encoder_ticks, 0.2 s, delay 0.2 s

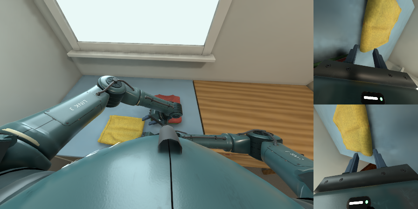R joints 42 24 -95 109 27 -37 105, 279 107 59, 13 72 -68, -8 -68 -73, 43. L joints 72 -5 -121 68 73 -102 -103, 408 91 56, 4 72 -69, 8 69 72, 44. Torso joints 495. Base. Head 5 52. Camera 104 7 616, 61 5 -79, 9 -100 0
2526,2326,962,3293,2358,1627,3244,43,2869,1988,670,2821,2883,886,872,44,495,0,0,2048,2106,2639

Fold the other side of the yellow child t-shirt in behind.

2515,2299,963,3258,2354,1634,3240,43,2861,2006,661,2827,2871,900,870,44,495,0,0,2048,2106,2639
